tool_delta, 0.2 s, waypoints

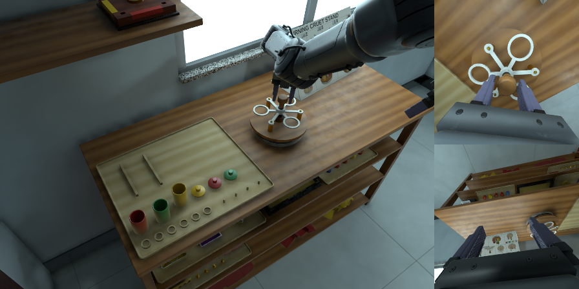R 631 651 767, -23 91 35, -84 0 -54, 94. L 245 766 953, 0 100 0, 96 0 -29, 48. Base. Camera 923, 0 73 68, 100 0 0

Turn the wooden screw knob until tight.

R500500501500501501500 L501501500500500444500 B500500500
